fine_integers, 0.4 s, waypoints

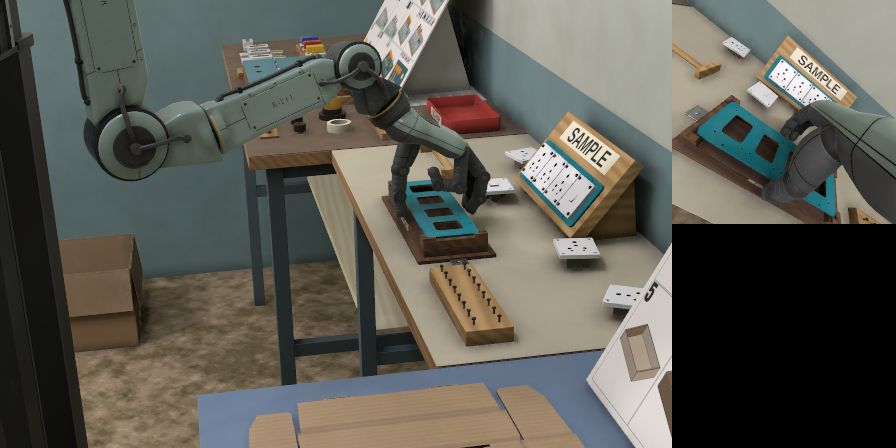R 504 216 38, 0 0 -100, 97 23 0, 89, tips 20 2 149, 31 110 150, 9 110 150, -13 48 80. Base. Camera 528 -1388 619, -10 93 -36, 99 9 -4
50435,21587,3760,19512,24597,9,8886,1965,205,14888,3058,10976,15018,865,11026,14975,-1331,4810,7953,0,0,0

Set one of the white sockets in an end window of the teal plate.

53015,26753,8337,18978,25031,-63,11329,1956,-1135,14792,3059,12090,15023,769,12348,14986,-1333,4804,7963,7,0,2
